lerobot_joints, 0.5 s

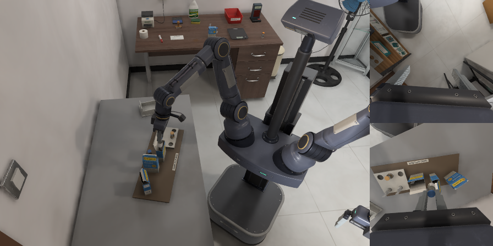R joints 14 4 -3 99 -20 60 54, 418 -389 1054, 18 -4 -98, 89 42 15, 20. L joints 21 4 0 90 -19 79 -18, 376 422 1089, 0 0 -100, 0 100 0, 110. Torso joints 508. Base. Camera 936 130 1930, -55 -40 -73, -59 81 0
{"right_j1.pos": 14.3, "right_j2.pos": 4.5, "right_j3.pos": -2.7, "right_j4.pos": 99.3, "right_j5.pos": -20.1, "right_j6.pos": 60.4, "right_j7.pos": 54.0, "right_grip.pos": 18, "left_j1.pos": 20.8, "left_j2.pos": 4.4, "left_j3.pos": -0.1, "left_j4.pos": 90.0, "left_j5.pos": -19.0, "left_j6.pos": 78.9, "left_j7.pos": -18.3, "left_grip.pos": 100, "t1.pos": 508.3, "forward.pos": 0.0, "left.pos": 0.0, "turn_left.pos": 0.0}

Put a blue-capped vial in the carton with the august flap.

{"right_j1.pos": 19.8, "right_j2.pos": 1.2, "right_j3.pos": -7.0, "right_j4.pos": 106.0, "right_j5.pos": -15.4, "right_j6.pos": 52.3, "right_j7.pos": 39.2, "right_grip.pos": 15, "left_j1.pos": 20.8, "left_j2.pos": 4.5, "left_j3.pos": -0.1, "left_j4.pos": 89.9, "left_j5.pos": -19.1, "left_j6.pos": 78.8, "left_j7.pos": -18.3, "left_grip.pos": 100, "t1.pos": 508.3, "forward.pos": 0.0, "left.pos": 0.1, "turn_left.pos": 0.0}
